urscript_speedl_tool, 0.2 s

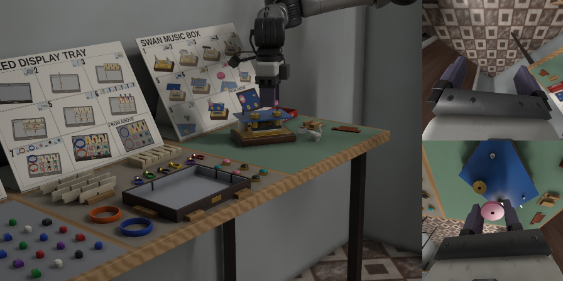R 139 364 1539, 0 100 0, 32 0 95, 41. L 698 247 1419, 0 100 0, -99 0 14, 94. Base. Camera 479, -1 29 96, 100 3 0

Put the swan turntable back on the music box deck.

speedl(in_tool([0.212, 0.034, -0.002, 0.00, 0.00, 0.00]), a=5) # right
rq_move(171) # right
speedl(in_tool([0.000, 0.000, 0.000, 0.00, 0.00, 0.00]), a=5) # left
rq_move(0) # left
set_base([0.000, 0.000, 0.00])
